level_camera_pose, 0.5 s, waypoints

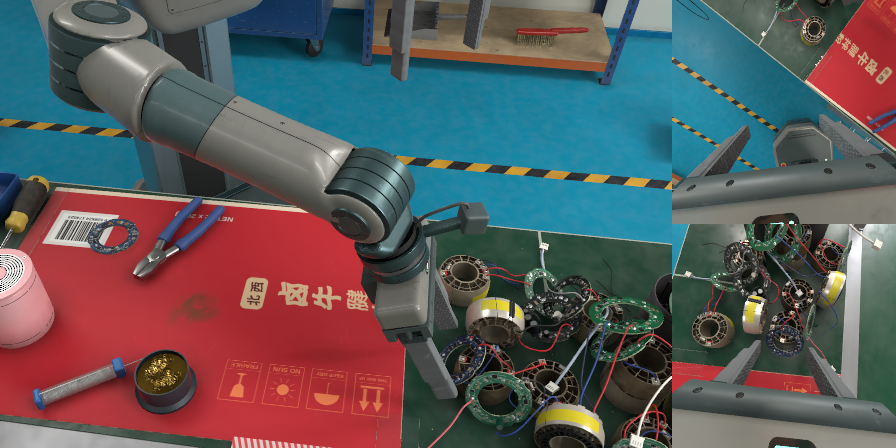R 134 648 438, 39 92 -5, -14 1 -99, 84. L 145 475 815, 0 100 0, -79 0 -61, 128. Camera 694, 1 71 71, 100 -1 0
R533662359539592495486501401084 L536619454500600500421500439128

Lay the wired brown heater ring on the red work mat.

R535665359539592495486500401084
